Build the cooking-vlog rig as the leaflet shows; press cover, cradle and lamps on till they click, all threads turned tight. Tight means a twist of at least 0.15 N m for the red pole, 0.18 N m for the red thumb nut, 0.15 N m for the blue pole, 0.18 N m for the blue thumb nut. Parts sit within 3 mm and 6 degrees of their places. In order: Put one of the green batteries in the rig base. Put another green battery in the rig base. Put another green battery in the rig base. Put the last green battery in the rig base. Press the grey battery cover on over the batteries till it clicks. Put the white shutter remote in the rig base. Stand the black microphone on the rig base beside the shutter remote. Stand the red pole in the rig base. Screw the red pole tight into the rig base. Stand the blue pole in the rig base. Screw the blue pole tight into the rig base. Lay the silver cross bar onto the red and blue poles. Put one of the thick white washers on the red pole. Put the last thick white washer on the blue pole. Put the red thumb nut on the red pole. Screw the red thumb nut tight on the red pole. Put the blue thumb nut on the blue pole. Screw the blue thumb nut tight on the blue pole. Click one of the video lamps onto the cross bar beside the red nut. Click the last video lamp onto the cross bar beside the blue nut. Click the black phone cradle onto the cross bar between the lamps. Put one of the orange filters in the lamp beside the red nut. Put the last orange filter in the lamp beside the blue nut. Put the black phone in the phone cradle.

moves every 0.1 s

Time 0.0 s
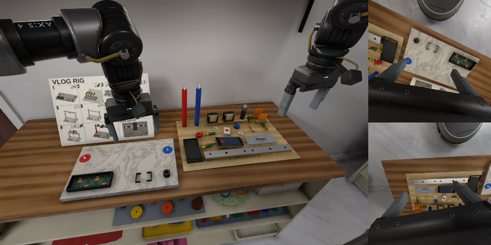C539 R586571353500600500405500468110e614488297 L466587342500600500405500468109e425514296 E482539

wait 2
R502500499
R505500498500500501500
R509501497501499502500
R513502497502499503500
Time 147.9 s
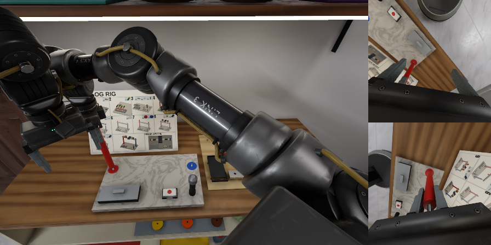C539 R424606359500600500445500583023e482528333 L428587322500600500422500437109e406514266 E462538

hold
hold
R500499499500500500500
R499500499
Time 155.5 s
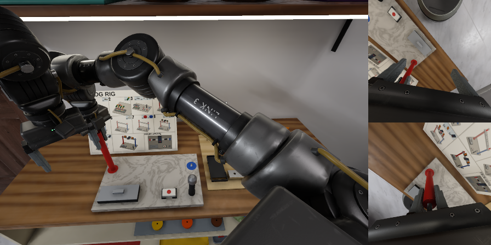C539 R424610359500600500556500583023e481531334 L428587322500600500422500437109e406514266 E462538

R500501500500564500500
R500501500500564500500e500502501
R500501500500564500500e500499500
R500501500500563500500e501497500
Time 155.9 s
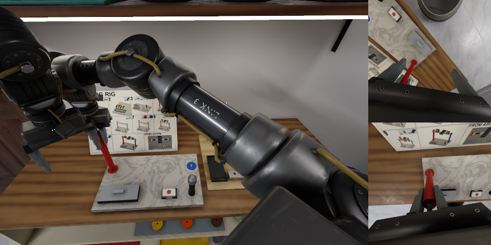C539 R424610359500600500599500513023e481531334 L428587322500600500422500437109e406514266 E462538

R500501500500563500500e499499499
R500501500500564500500e499501500
R500501500500564500500e499502500
R500501500500563500500e499501500
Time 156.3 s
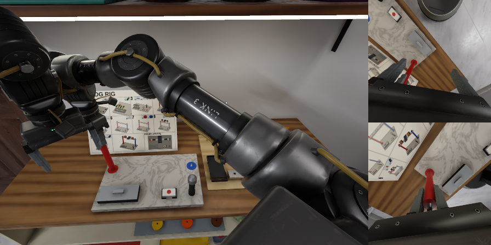C539 R424610359500600500576500435023e481531334 L428587322500600500422500437109e406514266 E462538

R500501500500564500500e500500500
R500501500500563500500e500500500
R500501500500564500500e499501500
R500501500500563500500e499501500
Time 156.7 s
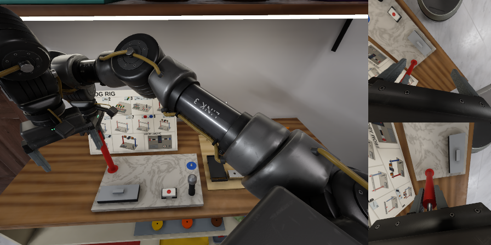C539 R424610359500600500503500400023e481531334 L428587322500600500422500437109e406514266 E462538

R500501500500563500500e499501500
R500501500500561500500e500500500
R500501500500555500500
R500501500500544500500e498504500
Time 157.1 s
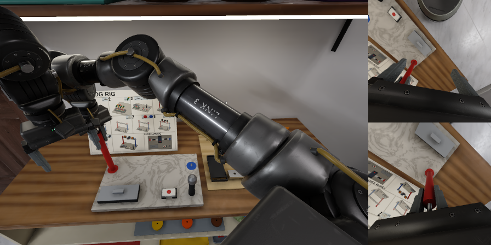C539 R424610359500600500433500425023e481531334 L428587322500600500422500437109e406514266 E462538

R500501500500526500500
R500501500500511500500
hold
hold
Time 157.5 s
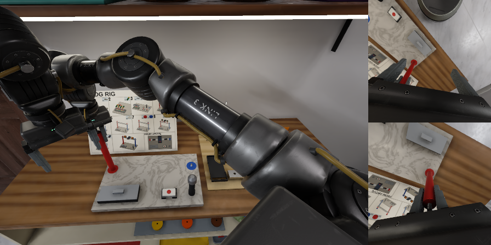C539 R424610359500600500422500437023e481532334 L428587322500600500422500437109e406514266 E462538

R500500499500486500510
R500500500500470500508
R500500500500453500500
R500499500500444500500
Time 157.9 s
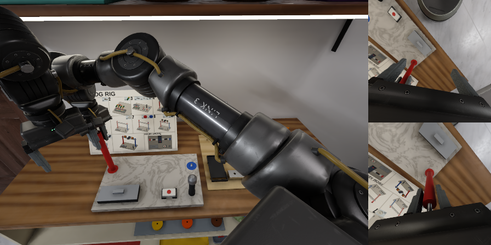C539 R424610359500600500455500411031e481530334 L428587322500600500422500437109e406514266 E462538

R500499499500439500500e500495498
R500499500500438500500e499499499
R500500500500438500500e499502500
R500500500500437500500e500500500
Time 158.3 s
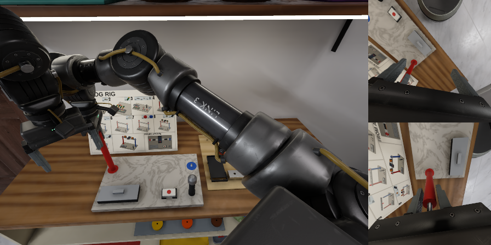C539 R424610359500600500534500406031e481529334 L428587322500600500422500437109e406514266 E462538

R501500500500438500500e500500500
R500499500500437500500e501499500
R500499500500438500500e500501500
R500500500500438500500e500500500
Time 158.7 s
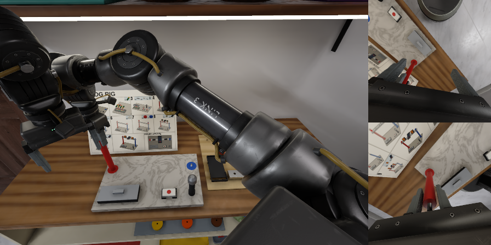C539 R424610359500600500587500451031e481529334 L428587322500600500422500437109e406514266 E462538

R500500500500437500500e500500500
R500500500500438500500e502500501
R500500499500437500500e501500500
R500500500500438500500e501500500
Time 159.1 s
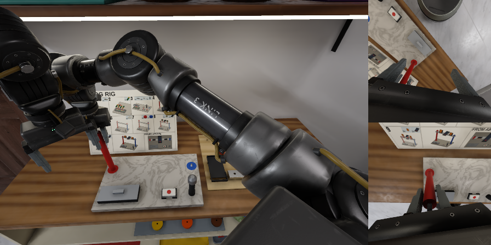C539 R424610359500600500591500541031e481529334 L428587322500600500422500437109e406514266 E462538

R500500500500437500500e501500500
R500499500500438500500e502500501
R500500500500438500500e502500501
R500500500500438500500e501501501
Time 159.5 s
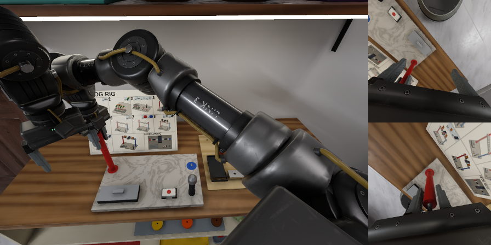C539 R424610359500600500533500595031e481529334 L428587322500600500422500437109e406514266 E462538

R500500500500438500500e500500500
R500499500500437500500e501499500
R500500500500438500500e501499500
R500500500500439500500e501501501
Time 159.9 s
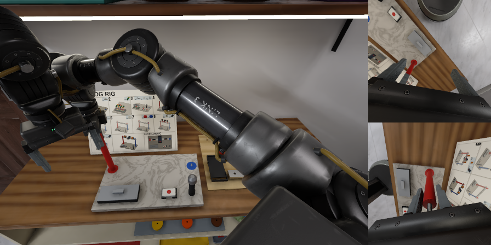C539 R424610359500600500453500588031e482529334 L428587322500600500422500437109e406514266 E462538

R500500500500446500500
R500500500500459500488e501501501
R500499499500489500500
R500500499500518500500
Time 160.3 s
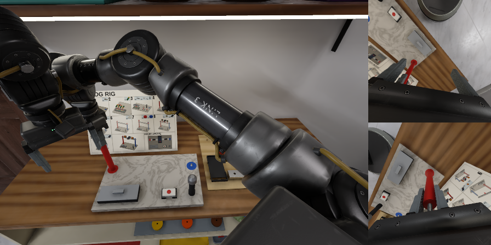C539 R424610359500600500423500564024e482529334 L428587322500600500422500437109e406514266 E462538

R500500500500543500500
R500500500500556500500e500504501
R500500500500563500495e499500499
R500500500500563500500e501498500
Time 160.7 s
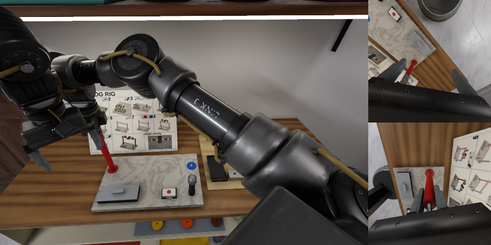C539 R424610359500600500484500599023e481531334 L428587322500600500422500437109e406514266 E462538

R500500500500564500500e500501500
R500500500500563500500e502500501
R500500500500564500500e501500500
R500500499500564500500e502499501
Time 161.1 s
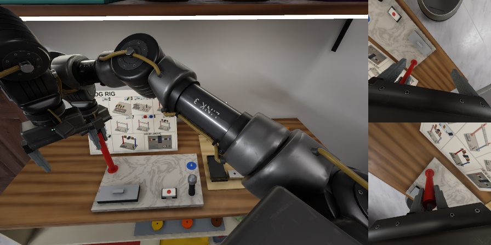C539 R424610359500600500563500578023e481530334 L428587322500600500422500437109e406514266 E462538

R500500499500563500500e500499500
R500500499500563500500
R500500499500563500500e500501500
R500500499500563500500e502500501
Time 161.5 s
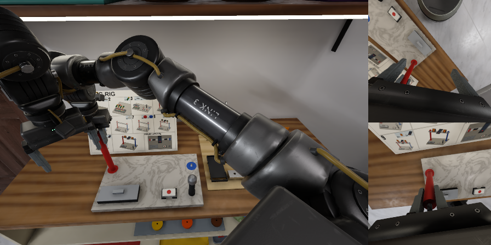C539 R424610359500600500599500516023e481531334 L428587322500600500422500437109e406514266 E462538

R500500499500563500500e501497500
R500500499500564500500e500500500
R500500499500564500500e500501500
R500500499500563500500e500501500
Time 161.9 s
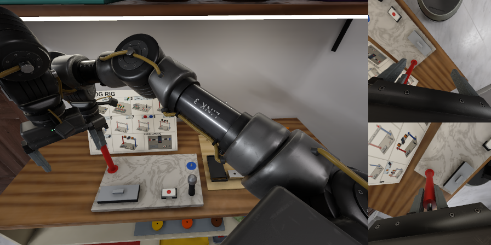C539 R424610359500600500572500430023e481531334 L428587322500600500422500437109e406514266 E462538

R500500499500563500500e500499500
R500500499500563500500e500499500
R500500500500564500500e498501499
R499500500500564500500e499501499
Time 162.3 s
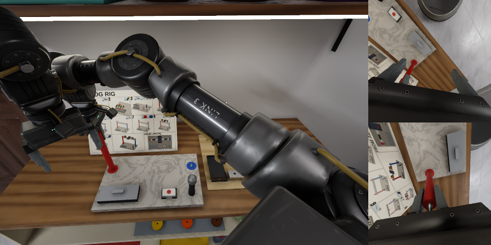C539 R424610359500600500497500400023e481531334 L428587322500600500422500437109e406514266 E462538

R500500500500564500500e499501500
R500500500500562500500e500500500
R500500500500554500500
R500500500500541500510e499502500
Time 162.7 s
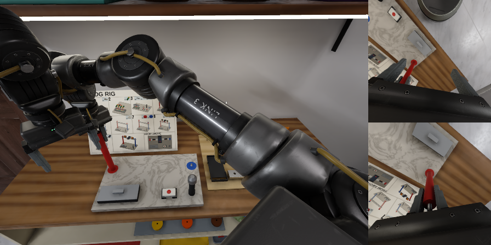C539 R424610359500600500429500430023e481531334 L428587322500600500422500437109e406514266 E462538

R500500500500512500508
R500500500500483500500
R500499499500457500500
R500499500500444500500
